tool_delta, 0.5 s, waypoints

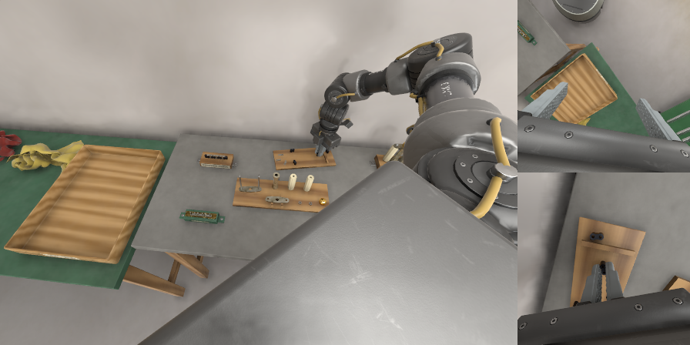R 250 661 566, 0 100 0, 51 0 -86, 8. L -573 255 83, 0 100 0, -82 0 -57, 110. Head -35 55. Camera 699, 0 82 57, 100 0 0

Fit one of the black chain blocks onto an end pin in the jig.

R441498449500500501492 L500500500
